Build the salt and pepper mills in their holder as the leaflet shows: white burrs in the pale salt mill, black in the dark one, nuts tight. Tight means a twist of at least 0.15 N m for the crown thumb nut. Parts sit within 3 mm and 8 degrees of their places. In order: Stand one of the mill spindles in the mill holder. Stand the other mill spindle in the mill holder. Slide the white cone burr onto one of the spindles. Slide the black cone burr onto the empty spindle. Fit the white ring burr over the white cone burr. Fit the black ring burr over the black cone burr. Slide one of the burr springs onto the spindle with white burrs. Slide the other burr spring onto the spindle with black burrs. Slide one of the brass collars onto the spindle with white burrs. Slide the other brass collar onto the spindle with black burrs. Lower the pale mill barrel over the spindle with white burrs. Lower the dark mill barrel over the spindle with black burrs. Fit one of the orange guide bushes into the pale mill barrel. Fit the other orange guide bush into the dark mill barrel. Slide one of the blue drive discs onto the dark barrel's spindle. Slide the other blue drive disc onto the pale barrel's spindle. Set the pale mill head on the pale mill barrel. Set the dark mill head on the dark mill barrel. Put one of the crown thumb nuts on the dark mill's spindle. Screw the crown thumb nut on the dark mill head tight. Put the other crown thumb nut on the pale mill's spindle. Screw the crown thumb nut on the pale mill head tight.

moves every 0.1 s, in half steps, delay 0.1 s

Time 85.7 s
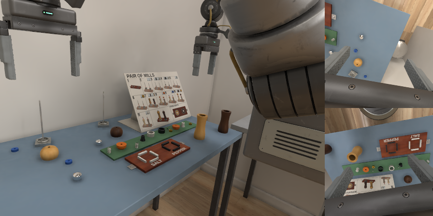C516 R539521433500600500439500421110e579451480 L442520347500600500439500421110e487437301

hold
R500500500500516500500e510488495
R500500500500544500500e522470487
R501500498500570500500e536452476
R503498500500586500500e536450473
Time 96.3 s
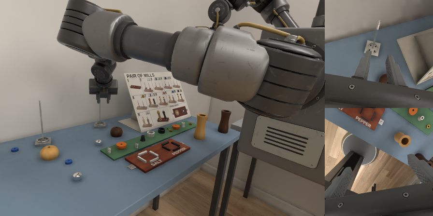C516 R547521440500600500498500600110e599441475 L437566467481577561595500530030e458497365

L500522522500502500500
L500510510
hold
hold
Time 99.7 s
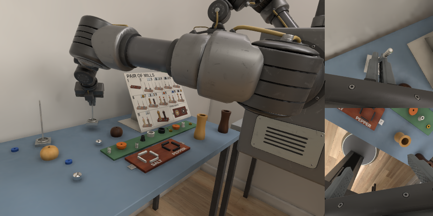C516 R547521440500600500498500600110e599441475 L426565468491577564599501514004e459499367

L591460446501532498500
L600476440501532498500e476464422
L601486441499530497500
L604494441498526499500
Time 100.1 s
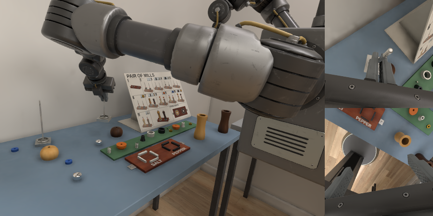C516 R547521439500600500498500600110e599441475 L446559456505576564600500492004e454491351

L604500441500524500500
L604504438500526500500
L602506437499526497500
L602508437498526499500
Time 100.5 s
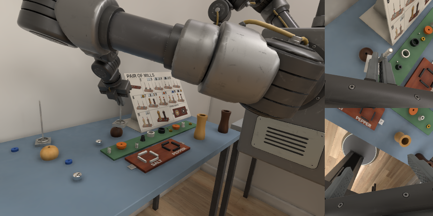C516 R547521440500600500498500600110e599441475 L466559444515576563597501475004e452490340

L601510438498528499500e495498465
L604512438498530499500e496498471
L601512438500532500500e497500476
L599512437500534500500e498504482
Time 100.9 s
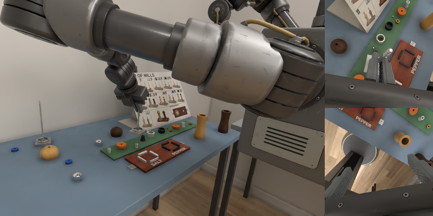C516 R547521440500600500498500600110e599441475 L487562431527577558590501456004e451490333

L593510443499534497500e500502490
L576508453499532497500
L554504467500526500500
L531504480500520500500
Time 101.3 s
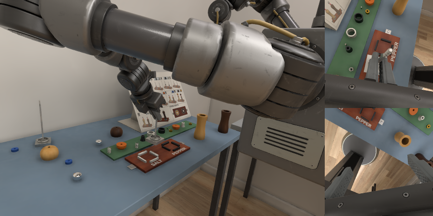C516 R547521439500600500498500600110e599441475 L502563421539577551578501438004e450490332

L517502490498514499500
hold
L501498498500502500500
hold
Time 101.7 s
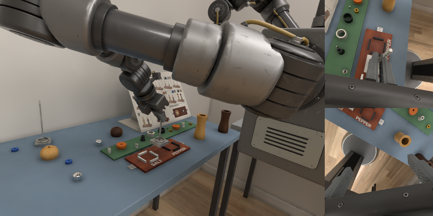C516 R547521440500600500498500600110e599441475 L504564420543577548574500433004e451490332

hold
L500500500
L508502510
L523504526
L541506543
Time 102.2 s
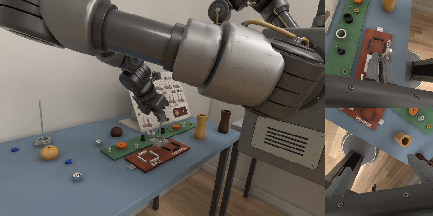C516 R547521439500600500498500600110e599441475 L505564421543577548574500433004e451491336

L550506554
L550512554
L538522543e514510563
L525528527
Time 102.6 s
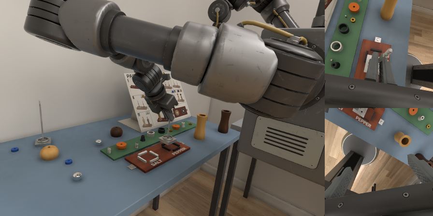C516 R547521440500600500498500600110e599441475 L515566432543577547574500433004e453492350

L512528511
L503526502
L498522499
L498516499
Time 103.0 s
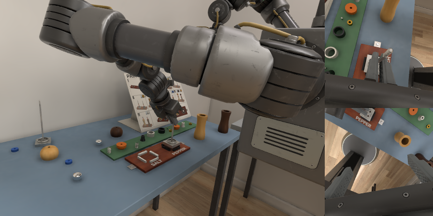C516 R547521439500600500498500600110e599441475 L517572434543577548574500433004e454496353

hold
hold
hold
L501500498500500500520
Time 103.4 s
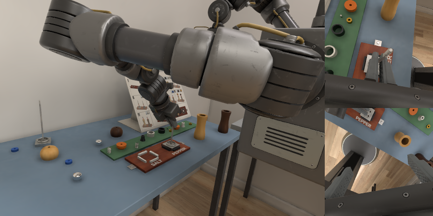C516 R547521440500600500498500600110e599441475 L517574434543577548574500433004e454497353

hold
hold
hold
hold
hold
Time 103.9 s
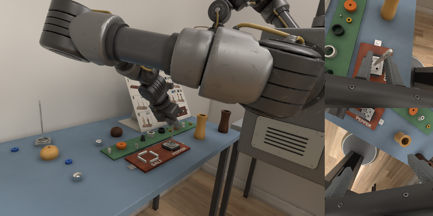C516 R547521440500600500498500600110e599441475 L517574434543577548574500433024e454497353

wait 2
L489484488500500500505
L474468475500498500500
L449458465500488500500
L429460458500478500500
